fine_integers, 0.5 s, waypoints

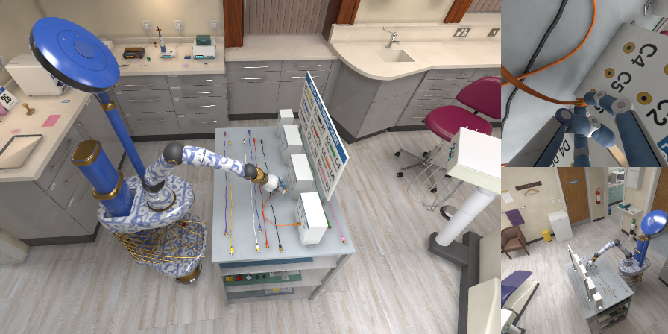R 726 -89 959, 72 5 -70, 69 7 72, 18, tips 0 29 102, 10 2 145, -11 -1 145. Base. Camera 485 -796 1968, 6 65 -75, 100 -8 2
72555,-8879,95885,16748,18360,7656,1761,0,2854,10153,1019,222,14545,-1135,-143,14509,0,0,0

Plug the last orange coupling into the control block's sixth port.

75111,-8419,94578,16344,18603,7920,266,0,2768,10178,-583,-181,13646,594,-107,13639,-1,2,1
